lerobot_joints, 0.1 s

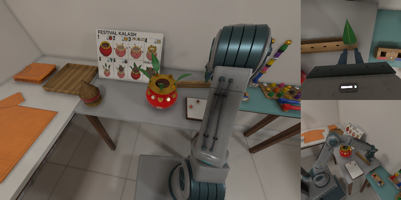R joints 1 28 -26 93 21 53 -38, 600 -173 71, 20 1 -98, 5 -100 0, 22. Torso joints 311. Base. Camera 0 155 558, 64 4 -77, 6 -100 0
{"j1.pos": 0.9, "j2.pos": 28.0, "j3.pos": -25.7, "j4.pos": 92.9, "j5.pos": 21.5, "j6.pos": 52.6, "j7.pos": -37.6, "grip.pos": 20, "t1.pos": 310.9, "forward.pos": 0.0, "left.pos": 0.0, "turn_left.pos": 0.0}

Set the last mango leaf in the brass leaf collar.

{"j1.pos": 1.1, "j2.pos": 29.0, "j3.pos": -25.3, "j4.pos": 92.9, "j5.pos": 22.0, "j6.pos": 51.7, "j7.pos": -37.8, "grip.pos": 20, "t1.pos": 310.8, "forward.pos": 0.0, "left.pos": 0.0, "turn_left.pos": 0.0}
